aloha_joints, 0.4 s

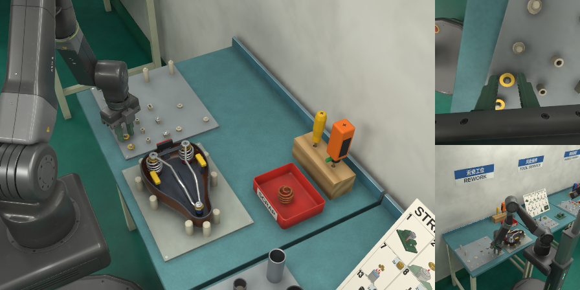R joints -55 54 105 0 21 -58, 342 294 19, 0 0 -100, 92 39 0, 28. Torso joints 528. Base. Camera 145 -737 1002, 31 63 -72, 89 -45 -1
[-0.965, 0.934, 1.834, 0.000, 0.373, -1.009, 0.26, 0.528, 0.000, 0.000, 0.000]

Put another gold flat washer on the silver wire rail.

[-0.965, 0.934, 1.834, 0.000, 0.374, -1.009, 0.16, 0.528, 0.000, 0.000, 0.000]
